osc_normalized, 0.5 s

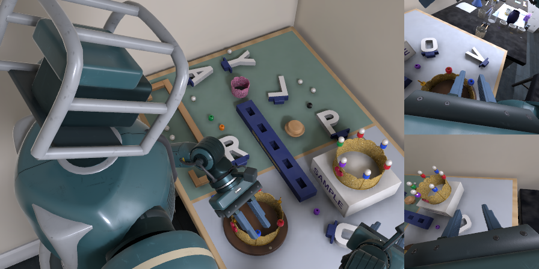R 558 -219 140, 73 35 -59, 43 -90 -1, 47. L 327 -70 103, 26 -75 -62, -95 -32 -1, 30. Base. Camera -2 -488 1145, 25 55 -80, 90 -43 -1

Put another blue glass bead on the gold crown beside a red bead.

[0.000, 0.000, 0.000, 0.000, 0.000, 0.000, 0.15, 0.458, 0.039, 0.157, 0.020, 0.011, 0.164, 0.41, 0.000, 0.000, 0.000]
